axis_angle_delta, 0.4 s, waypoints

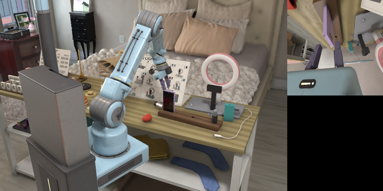R 561 131 174, 8 -33 -94, 97 24 0, 36. Base. Camera -589 -909 827, 62 66 -42, 72 -69 -2

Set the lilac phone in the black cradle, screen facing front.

position: -0.5 -1.0 -2.1; rotation: 0.01 0.03 1.00 0.5; gripper: 2.5
base: 0.0 0.0 0.0
